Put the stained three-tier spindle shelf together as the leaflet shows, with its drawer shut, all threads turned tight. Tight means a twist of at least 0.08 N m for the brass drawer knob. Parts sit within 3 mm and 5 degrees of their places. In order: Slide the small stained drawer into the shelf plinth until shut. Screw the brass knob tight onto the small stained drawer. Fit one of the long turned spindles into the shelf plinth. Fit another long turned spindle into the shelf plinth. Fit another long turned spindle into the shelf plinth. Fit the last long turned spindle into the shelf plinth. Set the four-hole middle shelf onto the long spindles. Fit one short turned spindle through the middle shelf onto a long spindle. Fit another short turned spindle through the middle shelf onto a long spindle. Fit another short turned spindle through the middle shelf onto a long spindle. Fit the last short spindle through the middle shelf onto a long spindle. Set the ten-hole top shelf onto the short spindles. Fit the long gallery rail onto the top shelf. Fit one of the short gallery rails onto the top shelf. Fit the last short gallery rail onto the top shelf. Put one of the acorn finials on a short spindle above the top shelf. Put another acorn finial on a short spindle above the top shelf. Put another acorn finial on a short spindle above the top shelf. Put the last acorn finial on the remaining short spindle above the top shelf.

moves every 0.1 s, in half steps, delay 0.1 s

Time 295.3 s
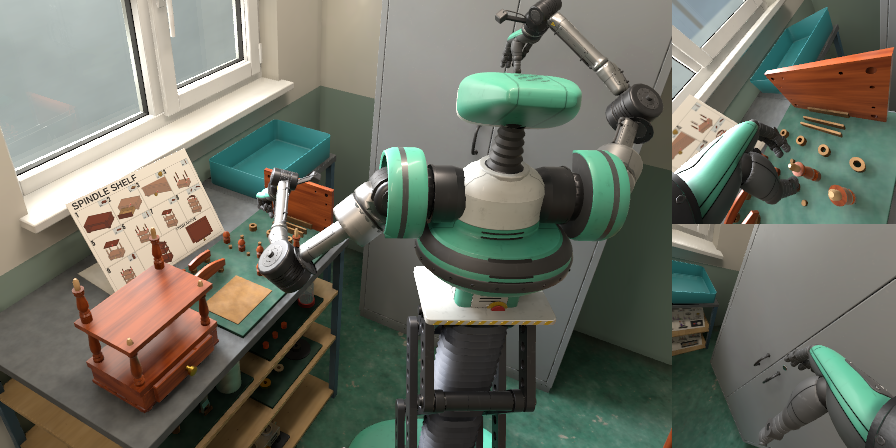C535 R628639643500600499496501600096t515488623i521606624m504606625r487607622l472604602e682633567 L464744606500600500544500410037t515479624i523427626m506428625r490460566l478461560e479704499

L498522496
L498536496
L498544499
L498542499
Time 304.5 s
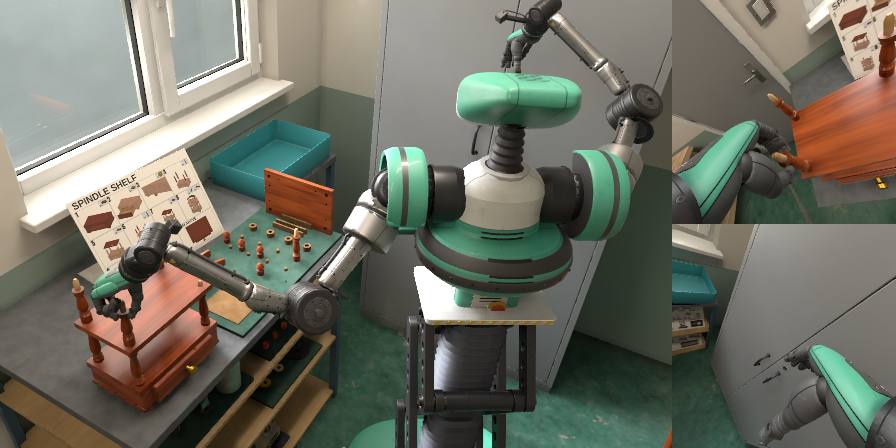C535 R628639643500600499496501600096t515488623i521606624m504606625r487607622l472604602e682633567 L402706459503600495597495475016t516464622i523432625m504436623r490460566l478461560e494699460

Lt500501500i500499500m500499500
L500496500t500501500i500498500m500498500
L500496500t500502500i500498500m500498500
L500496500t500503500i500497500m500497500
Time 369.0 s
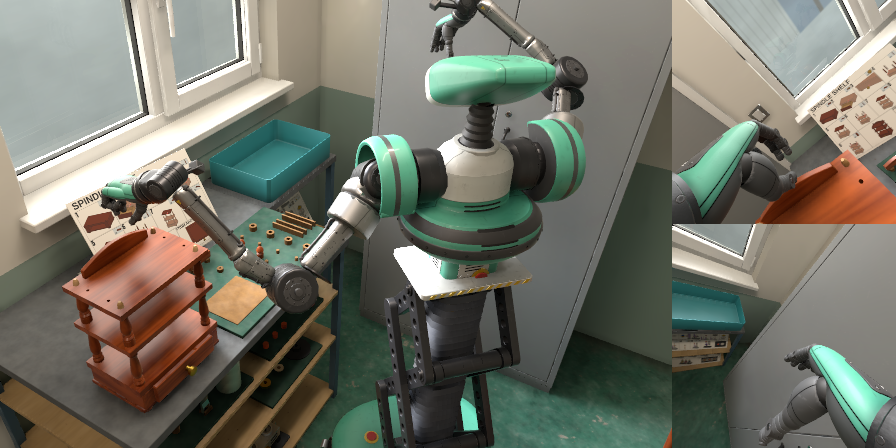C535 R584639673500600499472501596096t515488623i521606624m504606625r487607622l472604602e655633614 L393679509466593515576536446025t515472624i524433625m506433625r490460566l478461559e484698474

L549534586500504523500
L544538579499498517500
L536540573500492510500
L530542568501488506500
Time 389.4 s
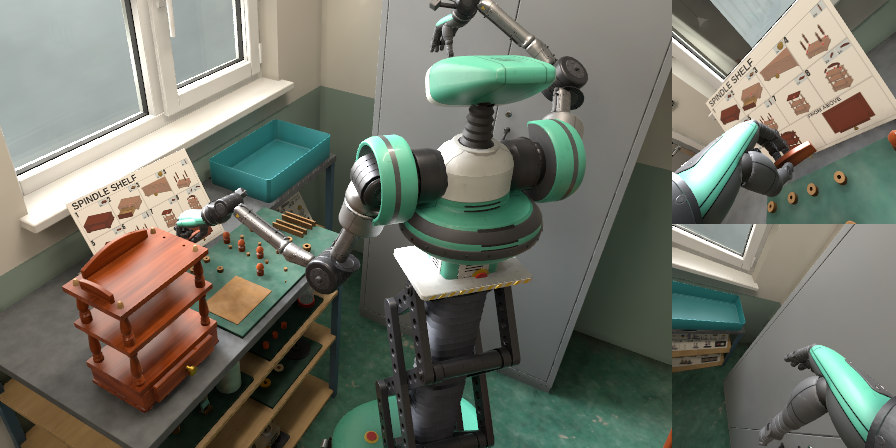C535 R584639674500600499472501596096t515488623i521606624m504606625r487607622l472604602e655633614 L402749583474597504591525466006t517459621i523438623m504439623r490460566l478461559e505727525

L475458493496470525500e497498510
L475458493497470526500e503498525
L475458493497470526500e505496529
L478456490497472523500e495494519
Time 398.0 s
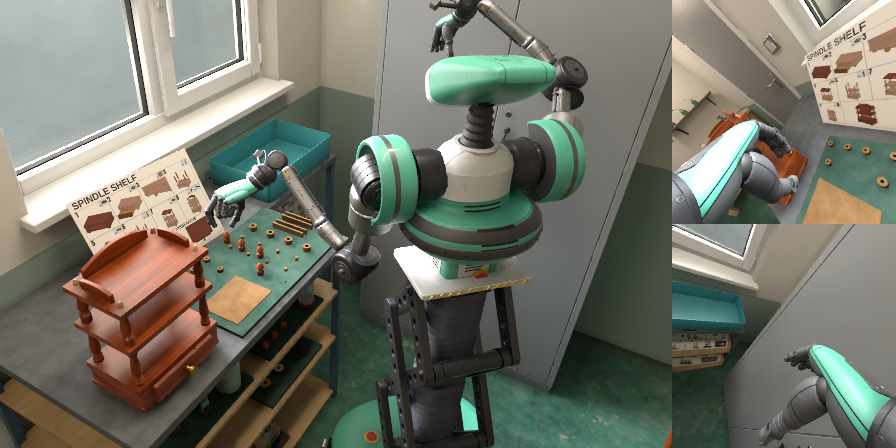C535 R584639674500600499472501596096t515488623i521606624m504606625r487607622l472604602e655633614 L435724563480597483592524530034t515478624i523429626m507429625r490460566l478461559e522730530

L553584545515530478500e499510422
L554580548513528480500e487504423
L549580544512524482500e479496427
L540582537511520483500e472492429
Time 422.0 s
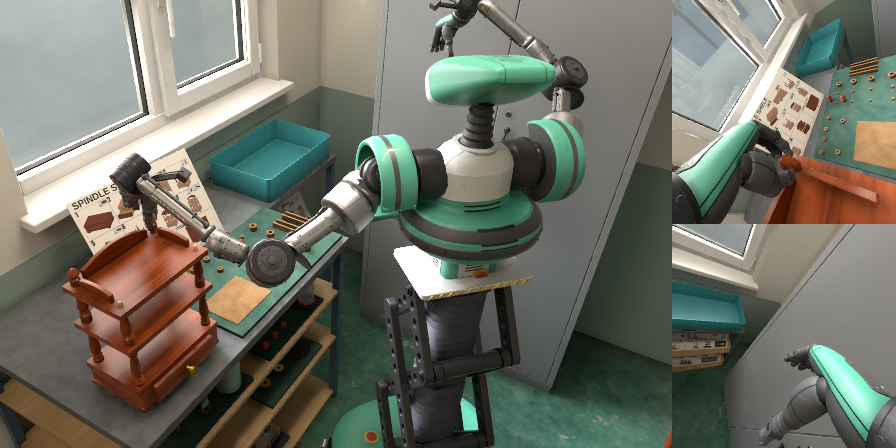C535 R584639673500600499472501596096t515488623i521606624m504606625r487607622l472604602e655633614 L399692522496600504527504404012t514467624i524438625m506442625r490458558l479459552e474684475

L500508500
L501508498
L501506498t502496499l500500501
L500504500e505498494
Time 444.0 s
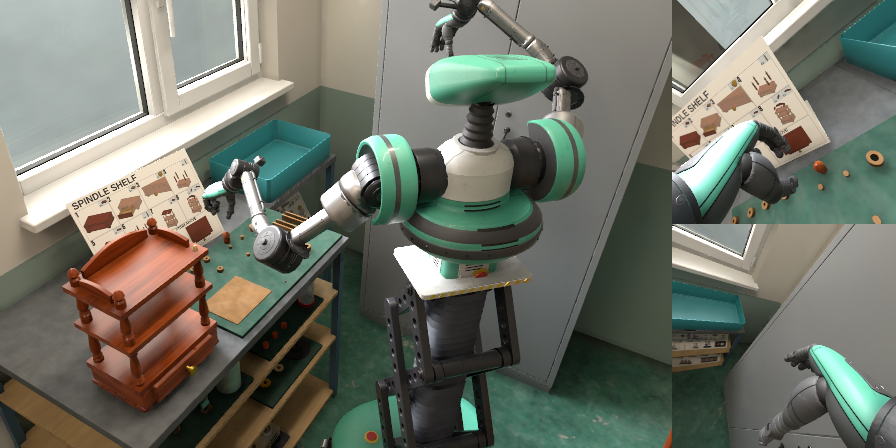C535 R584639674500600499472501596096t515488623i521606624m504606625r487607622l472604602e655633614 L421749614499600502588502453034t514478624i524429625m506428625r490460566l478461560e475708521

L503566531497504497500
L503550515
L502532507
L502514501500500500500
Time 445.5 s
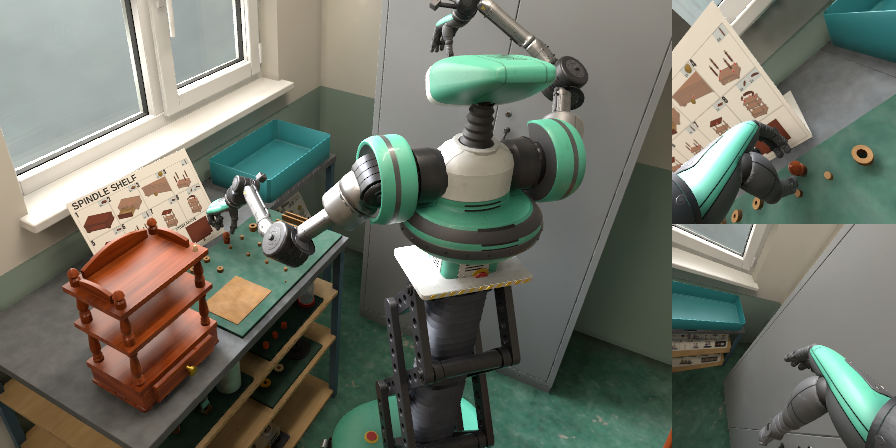C535 R584639674500600499472501596096t515488623i521606624m504606625r487607622l472604602e655633614 L421764617500600500587500451034t514478624i524429625m506428625r490460566l478461560e478710527

L500530500
L500516500
hold
hold
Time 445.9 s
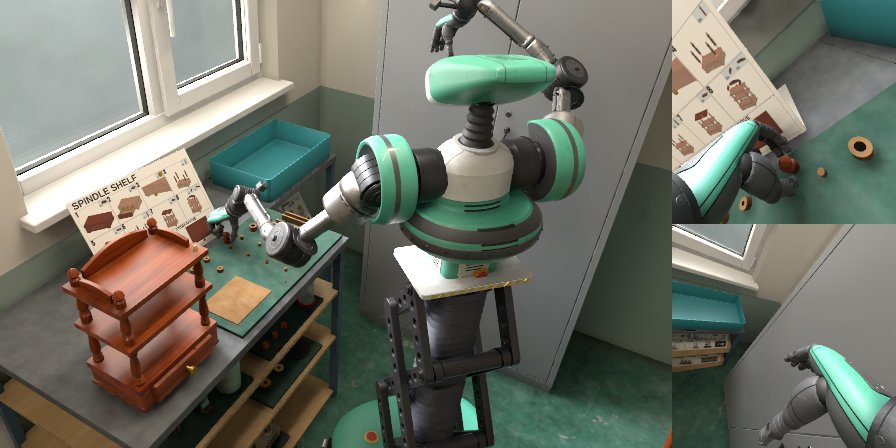C535 R584639674500600499472501596096t515488623i521606624m504606625r487607622l472604602e655633614 L421772617500600500587500451034t514478624i524429625m506428625r490460566l478461560e480712529

hold
Lt501495500i500504500m500505500
hold
Li500504500m500505500
Lt500496500i500504500m500505500
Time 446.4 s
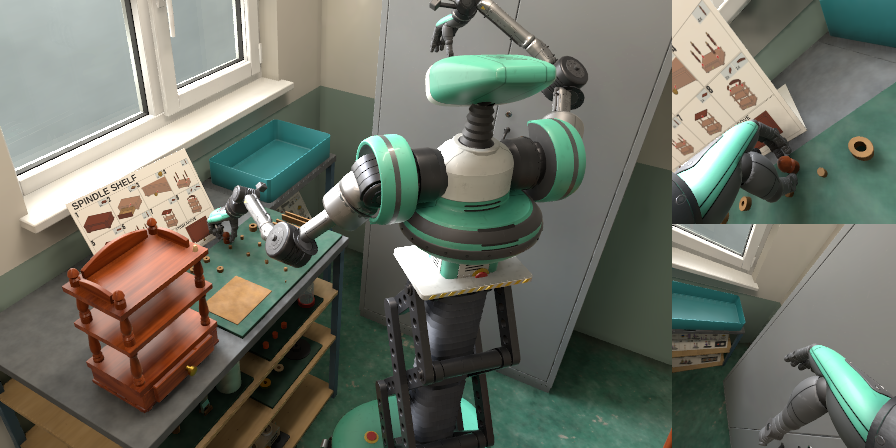C535 R584639674500600499472501596096t515488623i521606624m504606625r487607622l472604602e655633614 L421771617500600500587500451027t515474624i524432625m506432625r490460566l478461560e480712529

Li500504500m500505500
Lt500496500i500504500m500505500
Lt500496500i500504500m500505500
Lt500499500i500504500m500505500
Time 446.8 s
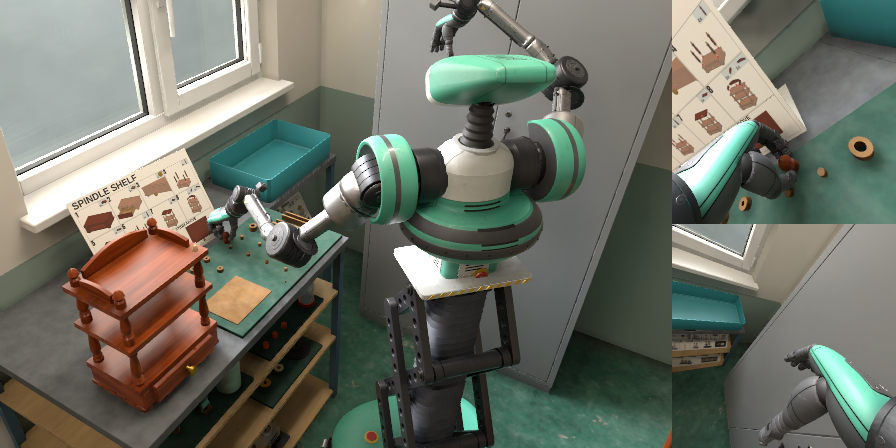C535 R584639674500600499472501596096t515488623i521606624m504606625r487607622l472604602e655633614 L421771617500600500587500451018t515470624i524437625m506438626r490460566l478461560e480712529

Lt500499500i500501500m500501500
Lt500494498i500501499m500502498r500500499l501499499
Lt501490497i499502499m500503498r500500497l501500497
Ll501500497
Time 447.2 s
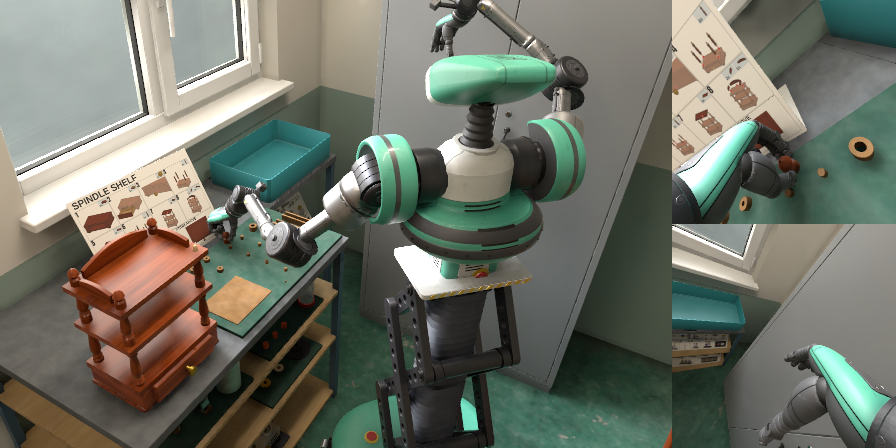C535 R584639674500600499472501596096t515488623i521606624m504606625r487607622l472604602e655633614 L421771617500600500587500451016t515470625i524438625m507440626r490460566l479461559e480712529

Li499504499m500504499r500500497l501500497
Lr500500497l501500497
Lr500500497
Lm499504498r500500497l500500498
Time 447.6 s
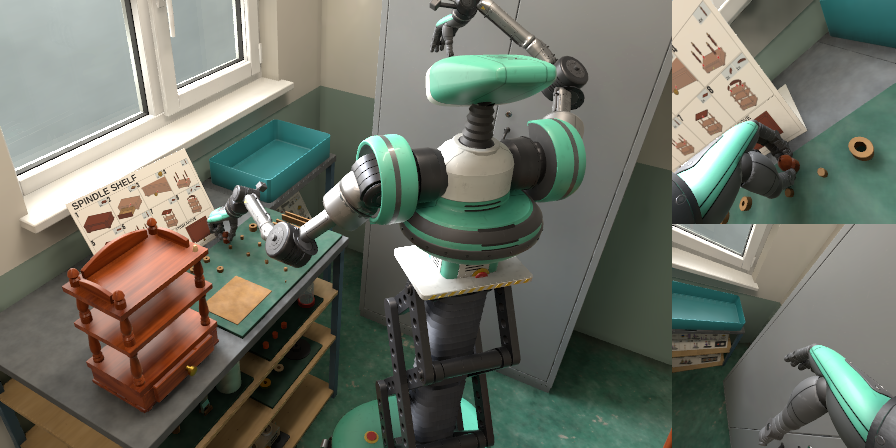C535 R584639673500600499472501596096t515488623i521606624m504606625r487607622l472604602e655633614 L421771617500600500587500451014t516468624i523438625m507440625r490460562l480461555e480712529

hold
L501494498r500499497l500499498
L501484498
L501468498
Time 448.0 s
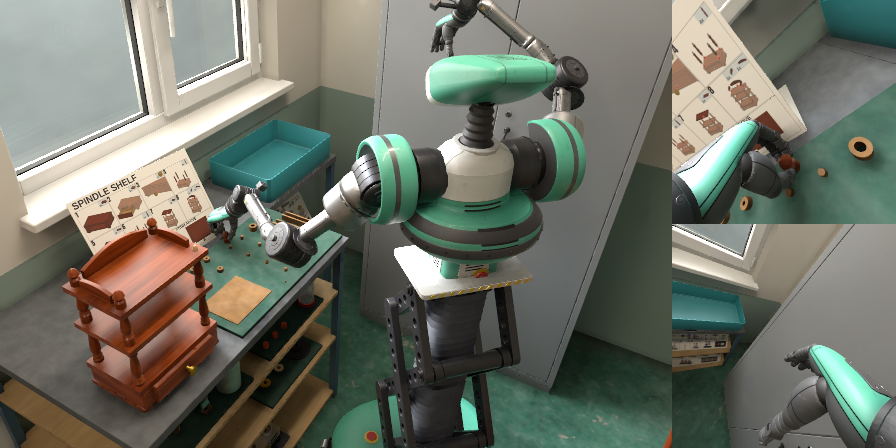C535 R584639674500600499472501596096t515488623i521606624m504606625r487607622l472604602e655633614 L421770617500600500587500451013t516467623i523438625m506441625r491459558l479460552e479711528

L503448497502498501500t500494499i500505499r499499499l500499499
L512442494503496505500
L523450490506492512500
L535468482508486519500r500498499l500499499e508512458
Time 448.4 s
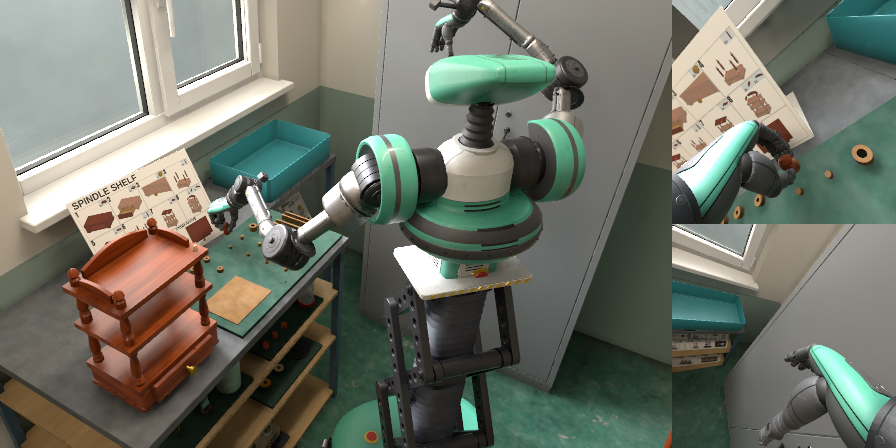C535 R584639674500600499472501596096t515488623i521606624m504606625r487607622l472604602e655633614 L423760616495600502589505454012t515467624i524439625m506441625r490459557l479459551e479711523

L547486476508482525500
L557500471510480529500
L561506472513480531500
L561508472512480533500
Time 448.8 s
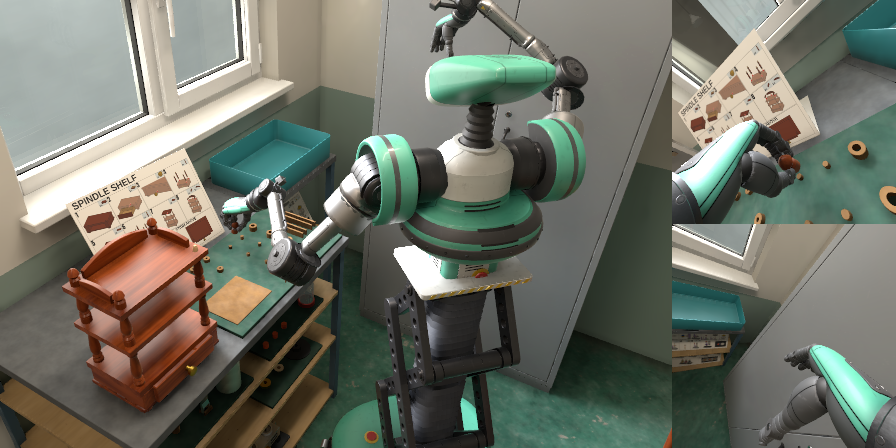C535 R584639674500600499472501596096t515488623i521606624m504606625r487607622l472604602e655633614 L431758611478597508591523466012t515467624i524439625m506441625r490457556l478458551e482715516

L559508471512478533500
L559508471512478533500
L561510472512478533500
L558508472512480533500m500502500e541520494
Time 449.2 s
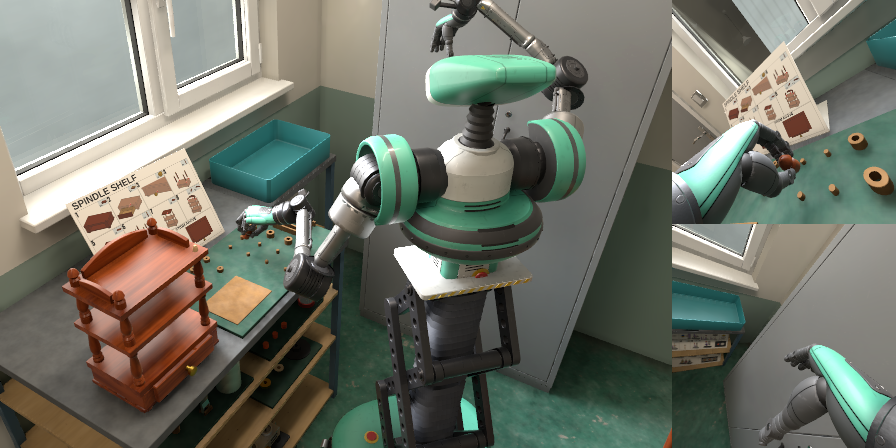C535 R584639674500600499472501596096t515488623i521606624m504606625r487607622l472604602e655633614 L443759605455589511587546482012t515467624i524439625m506441625r490457556l478458551e492721510

L555506473513480531500e537518499
L551498472512478530500e534516502
L545488469510478526500
L535474466509478520500
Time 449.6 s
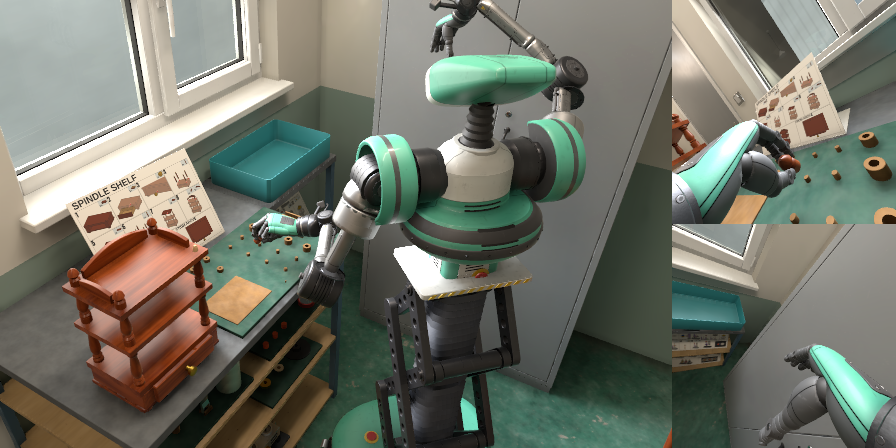C535 R584639674500600499472501596096t515488623i521606624m504606625r487607622l472604602e655633614 L454758598434574510575566502012t515467624i524439625m506441625r490457556l478458551e501725509

L526462462509478515500
L515446458507478511500
L504432457507478508500e520504488
L495418455507478503500e541512487
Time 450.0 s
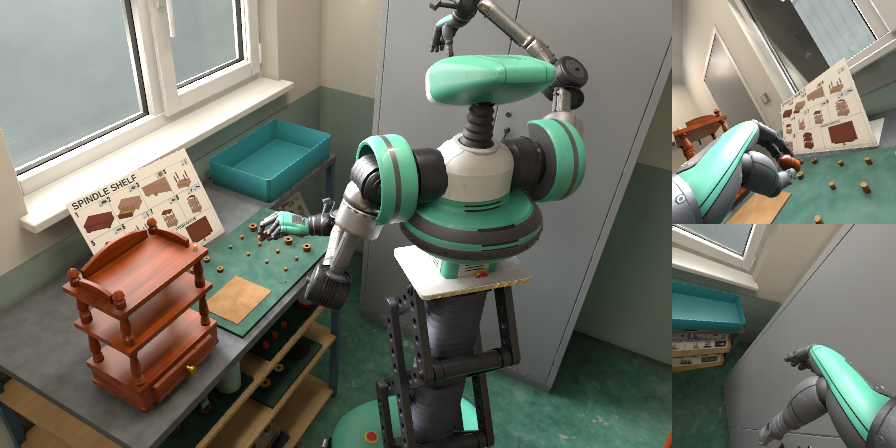C535 R584639674500600499472501596096t515488623i521606624m504606625r487607622l472604602e655633614 L457749591427569505568571515012t515467624i524439625m506442625r490457556l478458551e504726507

L488406452507476498500e563516492
L483398448505476497500e557514499
L480394448505478497500
L480396448505478497500
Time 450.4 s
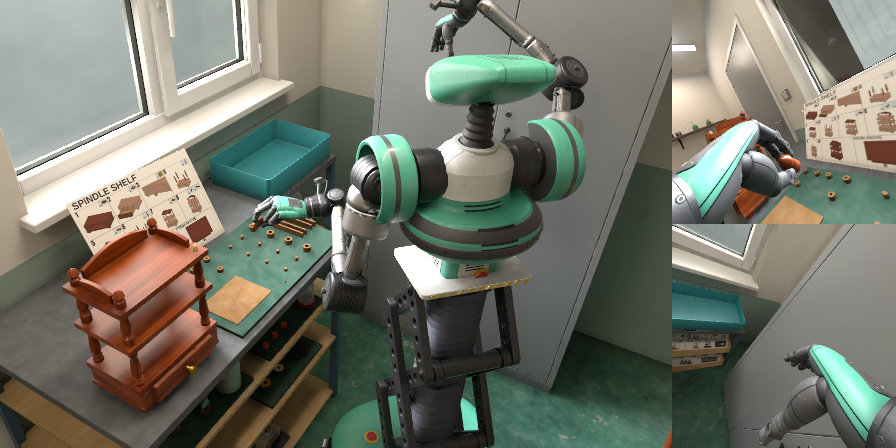C535 R584639674500600499472501596096t515488623i521606624m504606625r487607622l472604602e655633614 L454729580428570497566569529012t515467624i524439625m506441625r490457556l478458551e514729505

L480396448507478495500
L480396448507478495500
L480398448505478494500e503506554
L478402444506478492500e500504561
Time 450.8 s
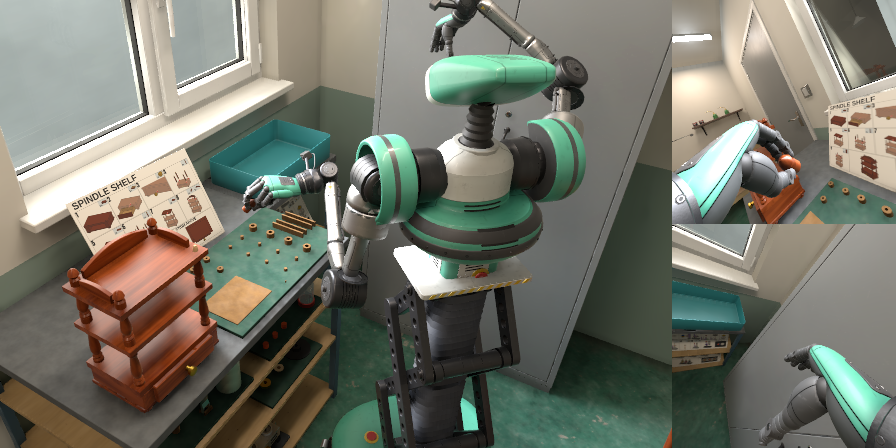C535 R584639673500600499472501596096t515488623i521606624m504606625r487607622l472604602e655633614 L450708569433573490564565542012t515467624i524439625m506441625r490457556l478458551e513729509

L478410438508478491500
L476418434507478488500i498505498m501501499
L472430429508478483500
L469440424509480479500e477484574
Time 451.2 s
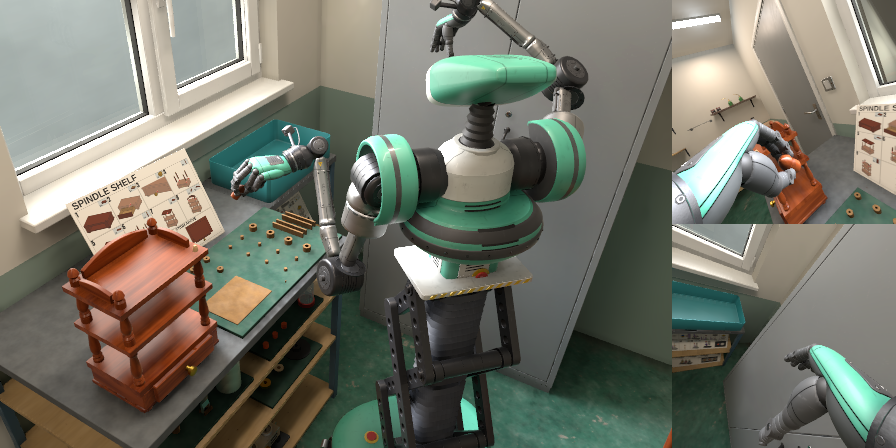C535 R584639674500600499472501596096t515488623i521606624m504606625r487607622l472604602e655633614 L446690556442580484562556555012t515467624i524439625m506441625r490457556l478458551e511729522

L467450417510482478500e474478574
L466458411510482475500e469470577
L463468406511480470500e459460580
L462474403512482469500e456444590
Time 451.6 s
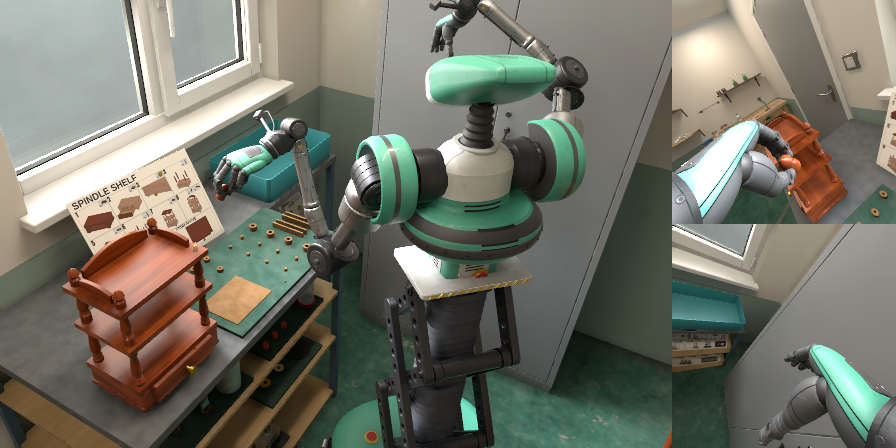C535 R584639674500600499472501596096t515488623i521606624m504606625r487607622l472604602e655633614 L438680537462591485562537569012t515467624i523439625m507441625r490457556l478458551e503722542

L459478401514482467500e449428595
L461482405512482469500e445416587
L465488410511484470500e445412566
L470500422509486476500e454424545
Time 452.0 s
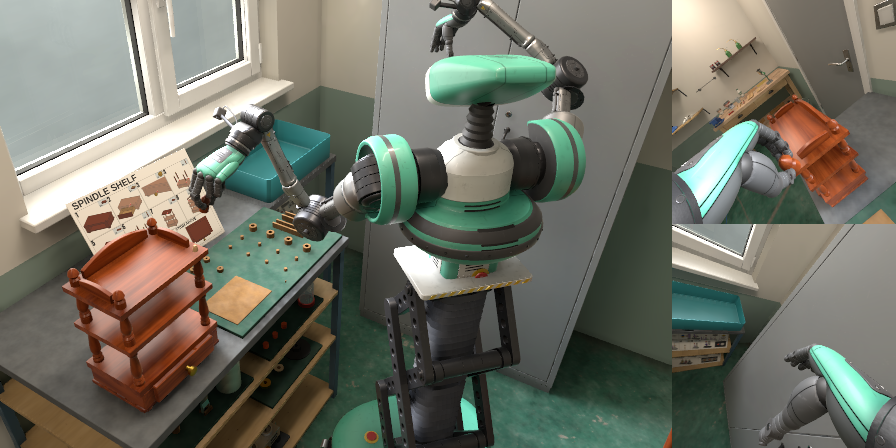C535 R584639674500600499472501596096t515488623i521606624m504606625r487607622l472604602e655633614 L431677518487599492560515578012t515467624i523439625m507441625r490457556l478458551e492705559

L475514436505488481500e469444529
L481530454503490487500e490466522
L487540469502494491500e508480522
L493542484e519496521
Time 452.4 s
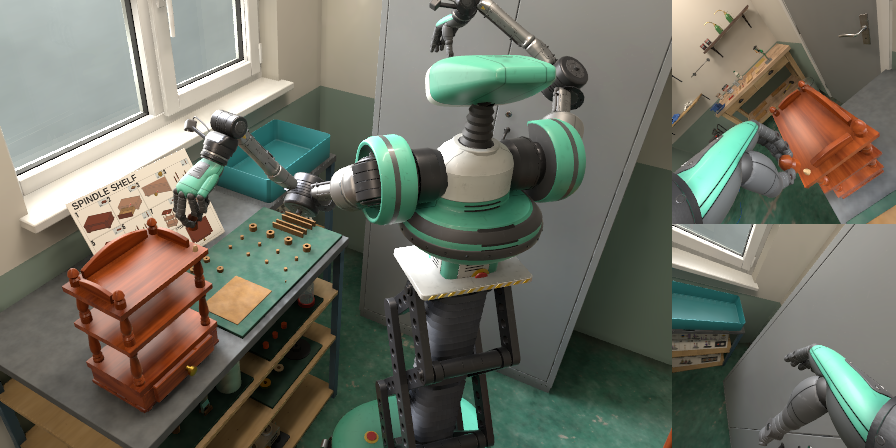C535 R584639673500600499472501596096t515488623i521606624m504606625r487607622l472604602e655633614 L428683507499600496556504582012t515467624i523439625m507441625r490457556l478458551e488696565

L497534495e521508512
L500522500
L500508500
hold
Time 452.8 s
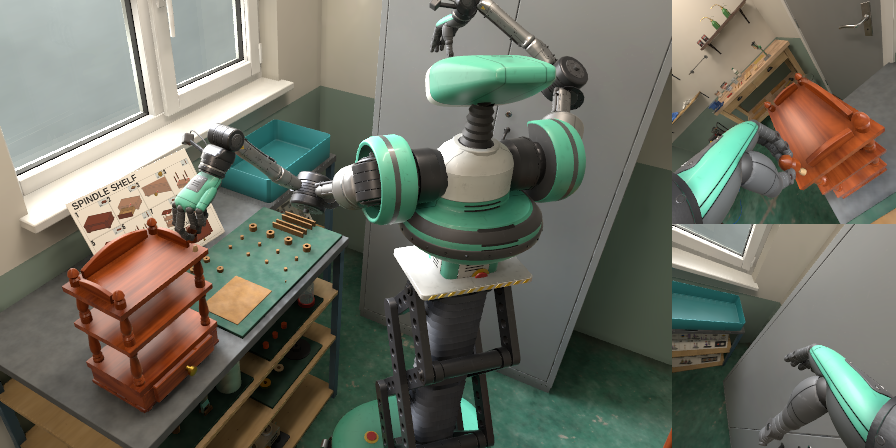C535 R584639674500600499472501596096t515488623i521606624m504606625r487607622l472604602e655633614 L427688507499600496556504583012t515467624i523439625m507441625r490457556l478458551e491697567

L498500499
hold
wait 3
L502500501500500497500
L502504501
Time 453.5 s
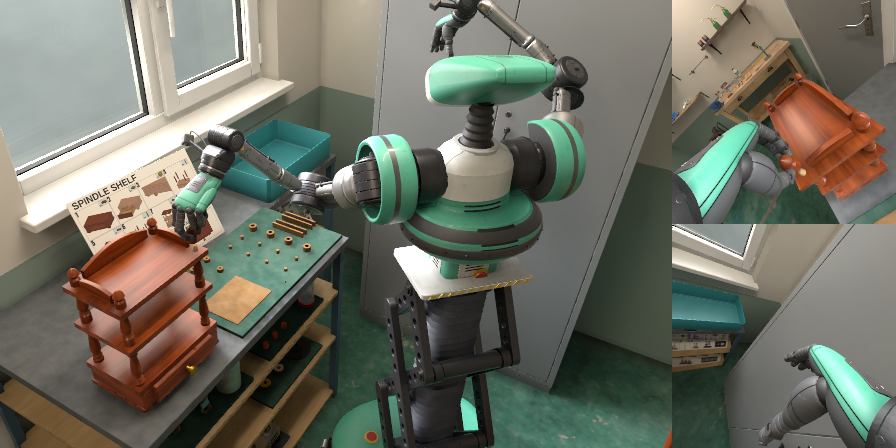C535 R584639674500600499472501596096t515488623i521606624m504606625r487607622l472604602e655633614 L427688507499600495556505583012t515467624i523439625m507441625r490457556l478458551e491698567

L500508503500500497500
L502510504500500497500
L502510504500500497500
L502510501500500497500
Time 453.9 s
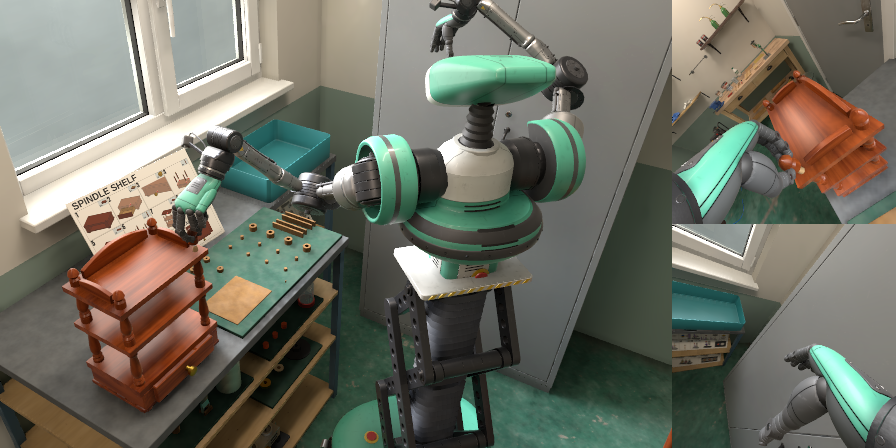C535 R584639674500600499472501596096t515488623i521606624m504606625r487607622l472604602e655633614 L428690507501600495556504583012t515467624i523439625m507441625r490457556l478458551e492698567

L500510500
L500510500
L500510500
L500510500
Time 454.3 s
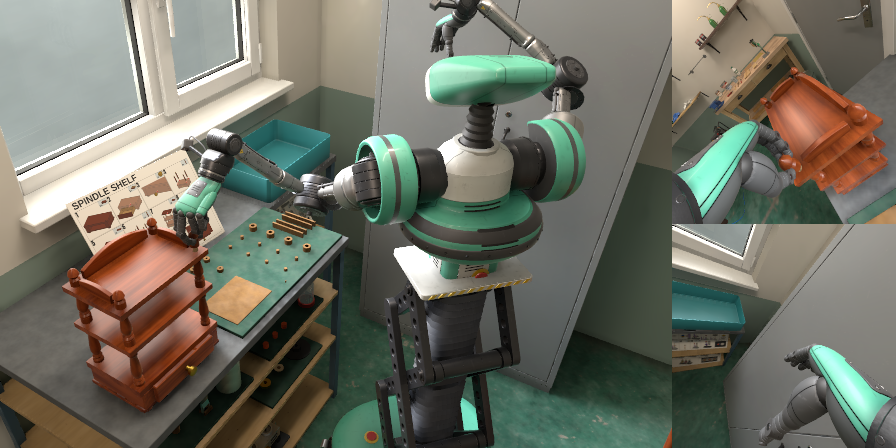C535 R584639674500600499472501596096t515488623i521606624m504606625r487607622l472604602e655633614 L428692508502600495556503583012t515467624i523439625m507441625r490457556l478458551e494699567

L501510498
L501508498
L500508500
L500506500
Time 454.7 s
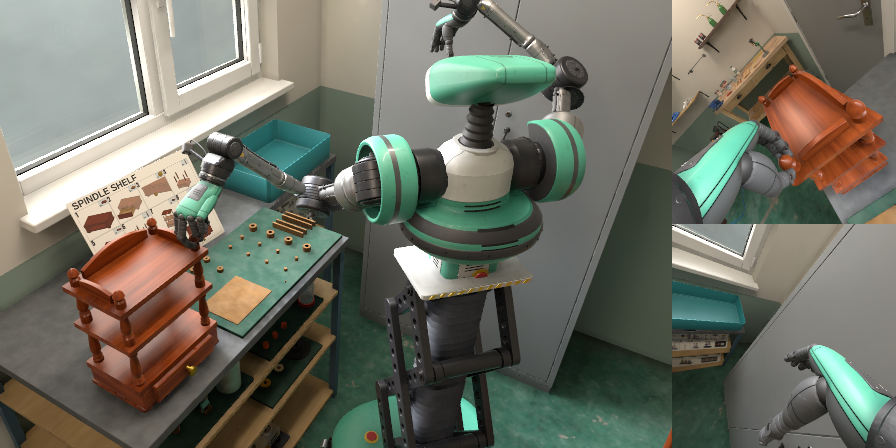C535 R584639674500600499472501596096t515488623i521606624m504606625r487607622l472604602e655633614 L428694507502600495556503583012t515467624i523439625m507441625r490457556l478458551e495700567

L500506500
L500504500
L500504500
L500500500
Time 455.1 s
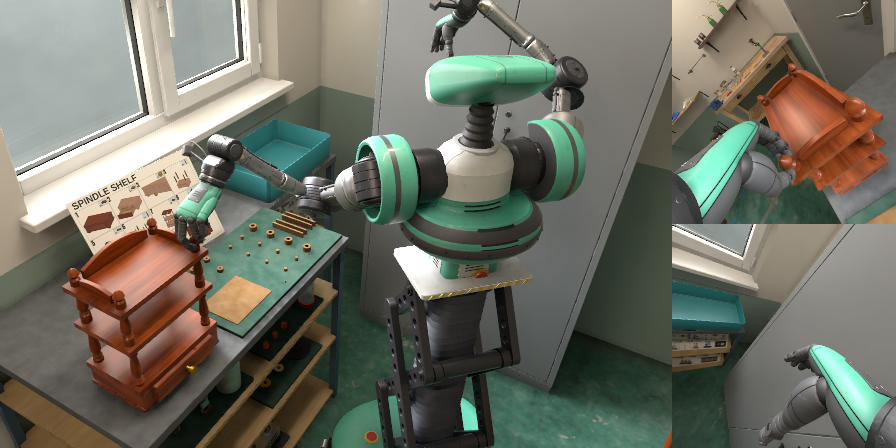C535 R584639674500600499472501596096t515488623i521606624m504606625r487607622l472604602e655633614 L428695507502600495556503583012t515467624i523439625m507441625r490457556l478458551e495701567

hold
hold
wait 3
L500498500t500496499i500502499m500501500
Lt500499500i500501500m500501500
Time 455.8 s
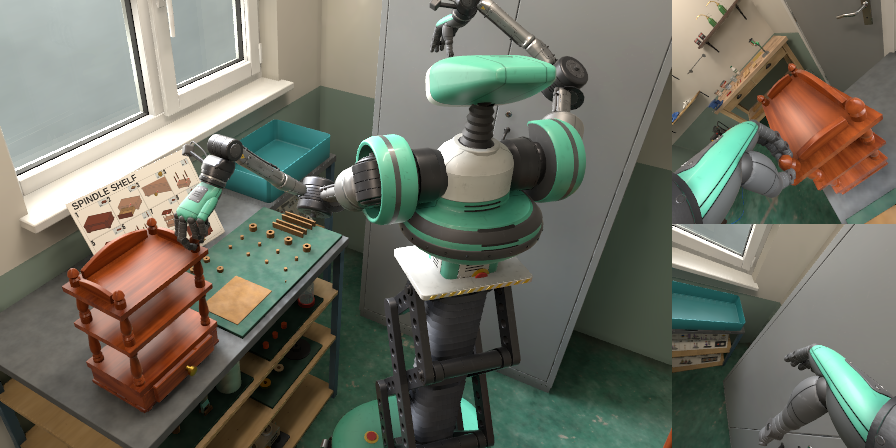C535 R584639674500600499472501596096t515488623i521606624m504606625r487607622l472604602e655633614 L428695508502600495556503583012t515467624i523439625m507441625r490457556l478458551e495701567

L500496500t500501500i500499500m500499500
Lt500502500i500499500m500498500
L500496500t500502500i500498500m500497500
Lt500503500i500497500m500497500
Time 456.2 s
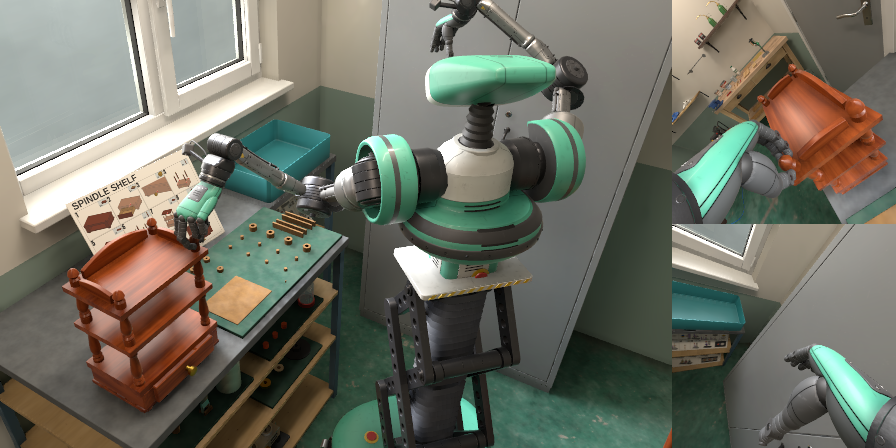C535 R584639674500600499472501596096t515488623i521606624m504606625r487607622l472604602e655633614 L428695508502600495556503583016t515469624i523438625m507440625r490457556l478458551e495700567

L500496500t500508500i500492500m500491500r500501502l500501501
L500496500t500513500i500487500m500486500r500502506l501502505
L500490500t500516500i500483500m500483500r500501504l500501504
L501480498t500517500i500482500m500482500l500500504
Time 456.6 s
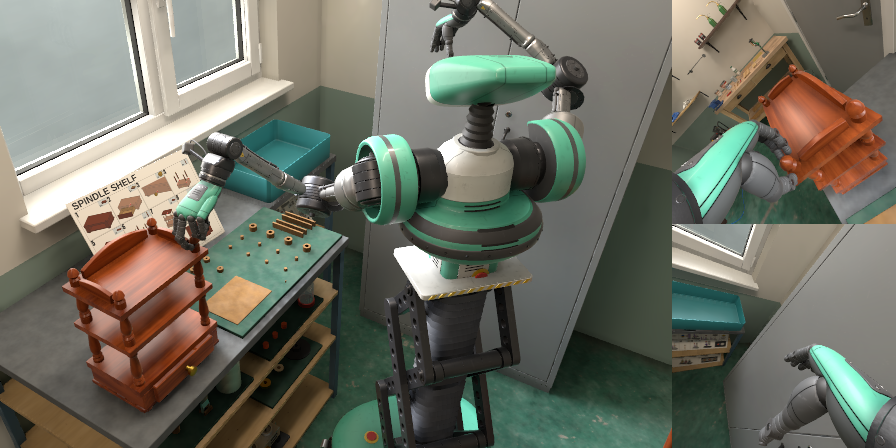C535 R584639674500600499472501596096t515488623i521606624m504606625r487607622l472604602e655633614 L428694508502600495556503583038t515480624i524427625m507427625r490459560l479460554e494700567

L501462498t500513500i500487500m500486500r500502504l500501504
L500446497t500508500
L500438490l501501503e463458504
L503440480r500500502e467444512
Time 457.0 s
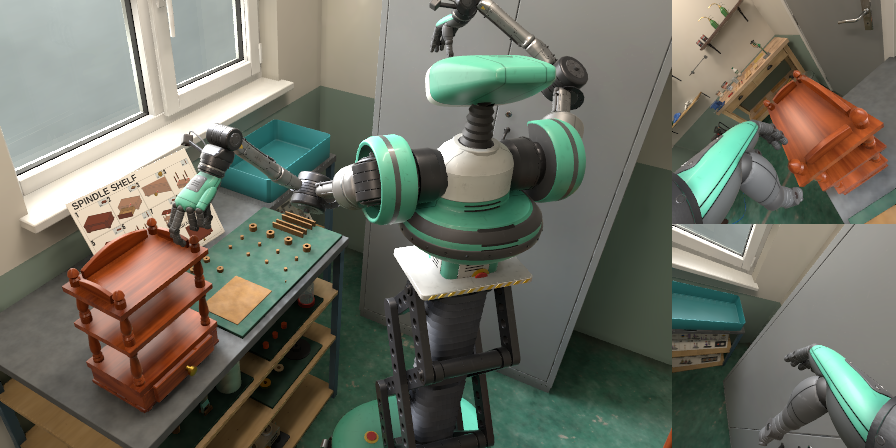C535 R584639674500600499472501596096t515488623i521606624m504606625r487607622l472604602e655633614 L428687508502600495556503583068t515494624i524411625m507411625r490460564l478461558e490696567

L507454462e466448504
L510468446r500499501e466464491
L509484438
L509494441
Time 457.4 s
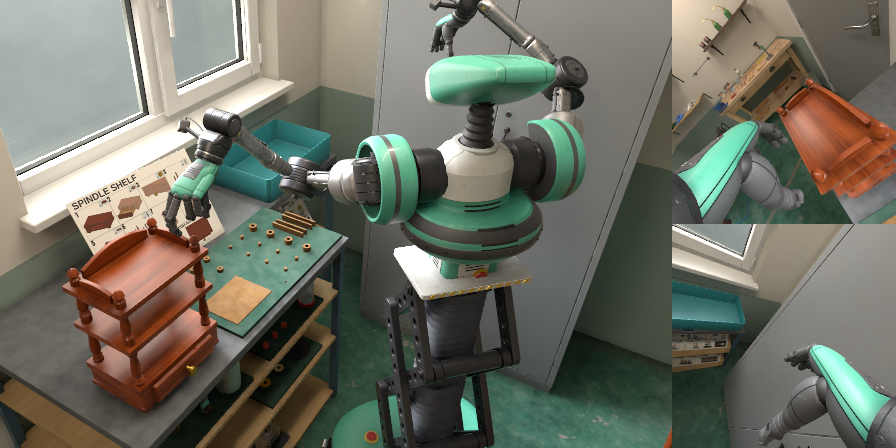C535 R584639674500600499472501596096t515488623i521606624m504606625r487607622l472604602e655633614 L429677499502600495556503583070t515496624i524411625m507410625r490460566l479461560e482686566

L506500454
L505500471
L503500487
hold
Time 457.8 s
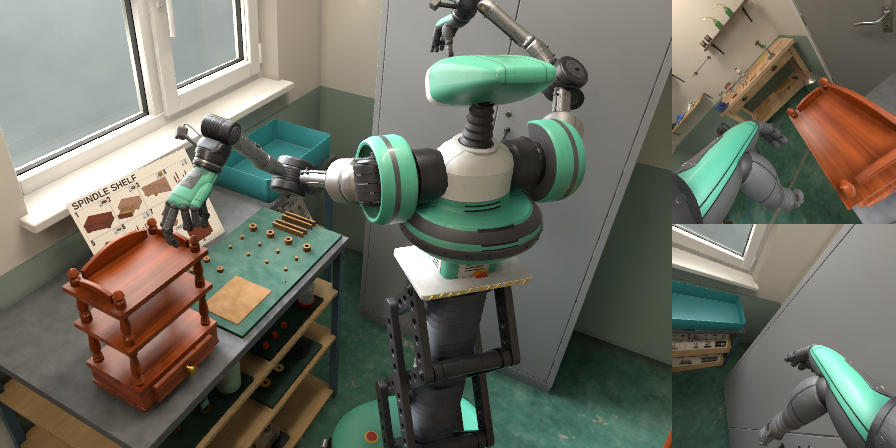C535 R584639673500600499472501596096t515488623i521606624m504606625r487607622l472604602e655633614 L430677491502600495556503583070t515496624i524411625m507410625r490460566l479461560e479684564

hold
hold
hold
hold
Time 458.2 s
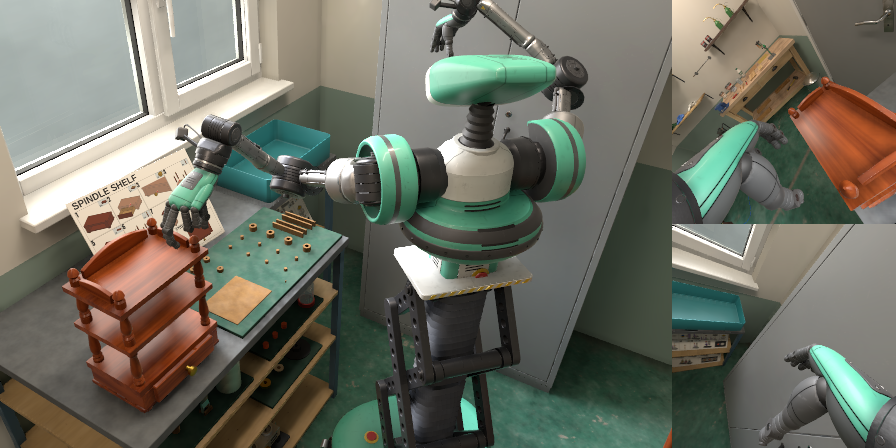C535 R584639674500600499472501596096t515488623i521606624m504606625r487607622l472604602e655633614 L430677490502600495556503583070t515496624i524411625m507410625r490460566l479461560e478684564

hold
hold
hold
hold
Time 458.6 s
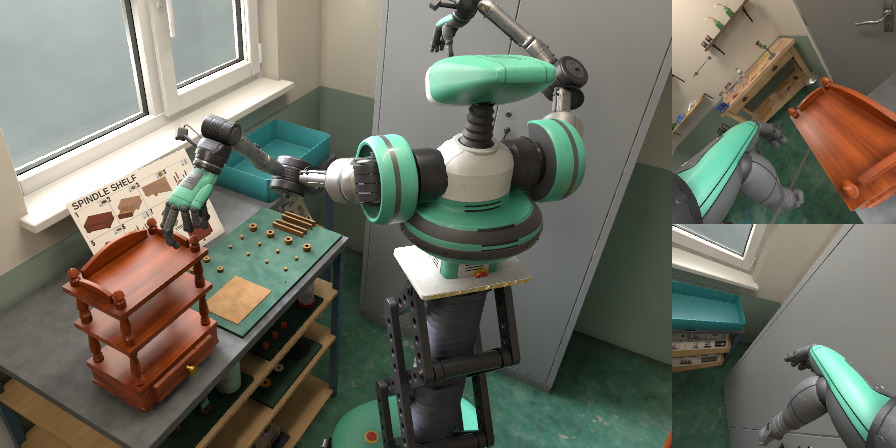C535 R584639674500600499472501596096t515488623i521606624m504606625r487607622l472604602e655633614 L430677490502600495556503583070t515496624i524411625m507410625r490460566l479461560e478684564

hold
hold
hold
hold
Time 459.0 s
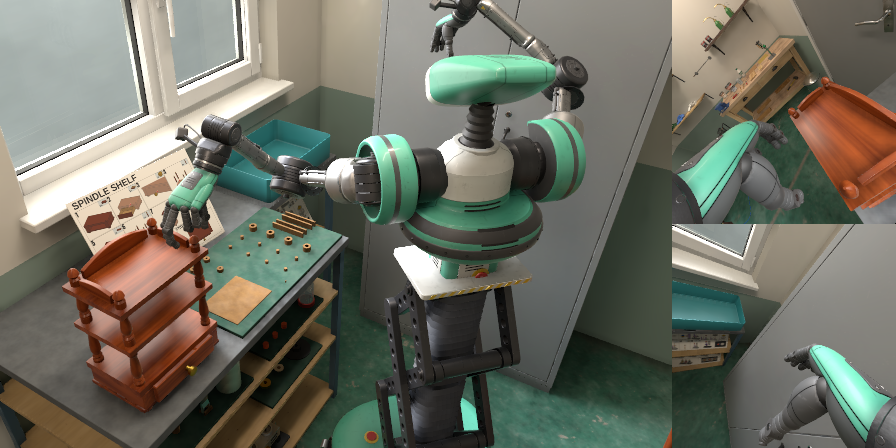C535 R584639674500600499472501596096t515488623i521606624m504606625r487607622l472604602e655633614 L430677490502600495556503583070t515496624i524411625m507410625r490460566l479461560e478684564

done
